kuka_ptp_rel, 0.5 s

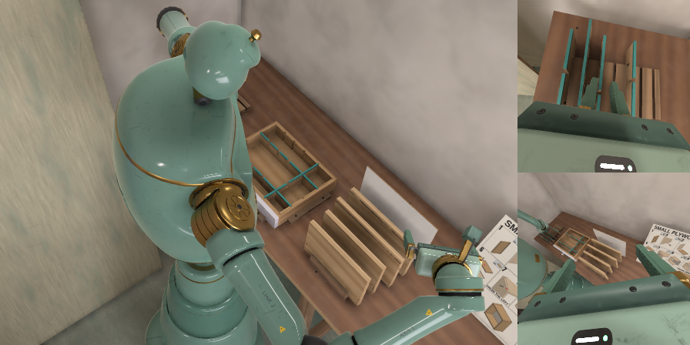R joints 54 69 -27 92 -88 99 -78, 458 -334 570, 28 79 -55, 94 -34 -1, 110. L joints -30 71 -31 101 48 -88 7, 75 584 98, -25 60 -76, 92 39 0, 22. Torso joints 529. Base. Camera -49 -840 1566, 14 59 -80, 98 -18 4

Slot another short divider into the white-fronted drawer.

L: PTP_REL {A1 -0.44, A2 0.40, A3 0.49, A4 -4.59, A5 2.62, A6 4.29, A7 -1.54}
